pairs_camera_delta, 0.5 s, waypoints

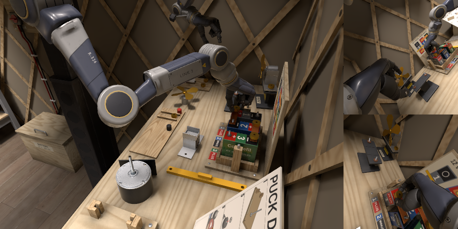R 227 -25 790, 4 82 57, 95 -21 24, 9, tips 14 30 124, 16 64 125, 6 43 67, -10 40 59, -21 40 53. L 182 -311 978, 41 90 17, -56 10 82, 31, tips 15 -15 125, 15 -78 125, 6 -43 74, -10 -41 66, -22 -39 59. Base. Camera 574, -5 -82 -57

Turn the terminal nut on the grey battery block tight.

R: position x=+1 y=+0 z=+0 rotation rx=+2.3 ry=+50.4 rz=+35.1 grip=-9 thumb thumb_x=+4 thumb_y=+12 thumb_z=-3 index index_x=+1 index_y=-13 index_z=-4 middle middle_x=+0 middle_y=+1 middle_z=-4 ring ring_x=-1 ring_y=+2 ring_z=-3 little little_x=+0 little_y=+1 little_z=-2 | L: position x=+0 y=+0 z=+0 rotation rx=+0.0 ry=+0.0 rz=-0.1 grip=-1 thumb thumb_x=+0 thumb_y=+1 thumb_z=+0 index index_x=+0 index_y=+0 index_z=+0 middle middle_x=+0 middle_y=-1 middle_z=-1 ring ring_x=+0 ring_y=+0 ring_z=-1 little little_x=+0 little_y=+0 little_z=-1 | base forward=+0 left=+0 turn_left=+0.0
